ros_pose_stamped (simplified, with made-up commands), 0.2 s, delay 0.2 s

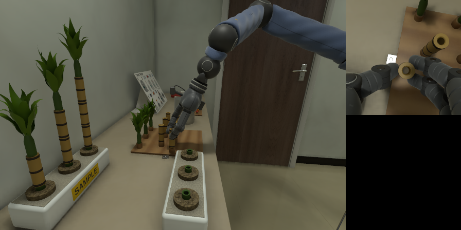R 889 -38 88, 43 6 -90, 15 -99 0, 12, tips 0 -17 176, 15 17 177, -15 17 177. Base. Camera 796 566 344, 15 -94 -29, -99 -16 1
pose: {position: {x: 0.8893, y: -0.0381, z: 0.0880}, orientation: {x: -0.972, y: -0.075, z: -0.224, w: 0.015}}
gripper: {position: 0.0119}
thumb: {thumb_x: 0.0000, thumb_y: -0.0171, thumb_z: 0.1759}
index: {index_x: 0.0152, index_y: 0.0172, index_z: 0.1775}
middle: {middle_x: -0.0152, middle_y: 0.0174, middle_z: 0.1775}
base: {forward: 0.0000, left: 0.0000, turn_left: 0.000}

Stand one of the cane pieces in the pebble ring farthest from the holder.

pose: {position: {x: 0.8876, y: -0.0333, z: 0.1365}, orientation: {x: -0.971, y: -0.079, z: -0.223, w: 0.017}}
gripper: {position: 0.0000}
thumb: {thumb_x: 0.0000, thumb_y: -0.0085, thumb_z: 0.1725}
index: {index_x: 0.0152, index_y: 0.0104, index_z: 0.1756}
middle: {middle_x: -0.0152, middle_y: 0.0105, middle_z: 0.1755}
